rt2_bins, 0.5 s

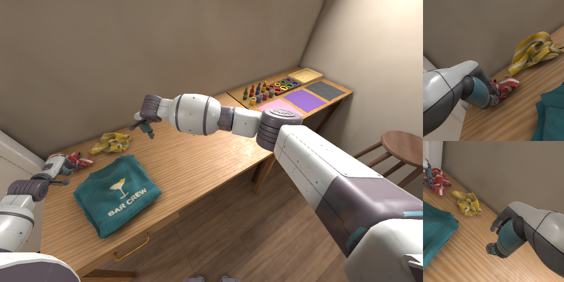R 660 324 981, 6 5 -100, 73 68 8, 36, tips 21 30 154, 30 86 155, 6 86 154. L 539 743 832, 39 15 -91, -84 -33 -42, 0, tips 22 -47 154, 31 -61 154, 6 -59 154. Base. Head 0 49. Camera 103 0 1547, 66 0 -75, 0 -100 0

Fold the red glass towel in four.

0 128 128 128 128 128 128 179 128 128 128 128 128 128 128 128 128 128 128 143 128 128 128 255 128 128 128 128 128 128 128 128 128 128 128 128 128 128
